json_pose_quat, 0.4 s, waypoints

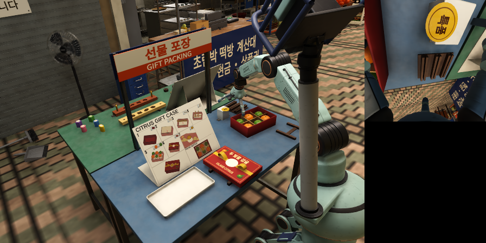R 621 -254 76, 25 -11 -96, 88 -39 28, 142, tips 0 -109 127, 95 55 129, -94 55 130. Base. Camera -350 893 877, 69 -50 -52, -63 -77 -9
{"arm": {"position": [0.621, -0.254, 0.076], "rotation": [0.117, 0.832, 0.538, 0.075], "gripper": 0.142, "thumb": [0.000, -0.109, 0.127], "index": [0.095, 0.055, 0.129], "middle": [-0.094, 0.055, 0.130]}, "base": [0.000, 0.000, 0.000]}

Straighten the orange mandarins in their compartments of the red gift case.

{"arm": {"position": [0.619, -0.256, 0.068], "rotation": [0.133, 0.828, 0.537, 0.085], "index": [0.096, 0.055, 0.128], "middle": [-0.095, 0.055, 0.128]}}
